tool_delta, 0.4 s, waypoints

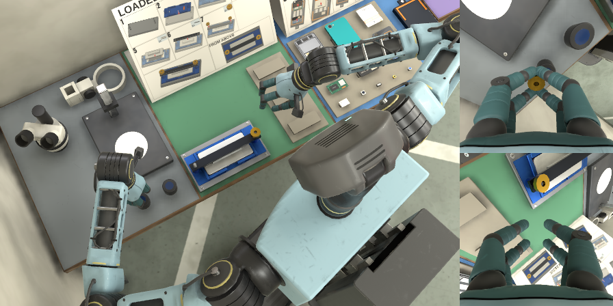R 115 1235 589, -50 86 0, -86 -50 -5, 22, tips 18 -19 131, 19 19 131, -19 19 131, -19 -19 131. L -236 1268 339, 0 100 0, 93 0 -37, 0, tips 19 5 130, 19 -6 130, -19 -6 130, -19 6 130. Base. Camera 2151, 1 94 34, 100 -1 0

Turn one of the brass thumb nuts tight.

R522509507516510387501t500500500i500500500m500501500r500500500 L596578486499501415500t500491496i500514493m500514493r500486493 B500500500
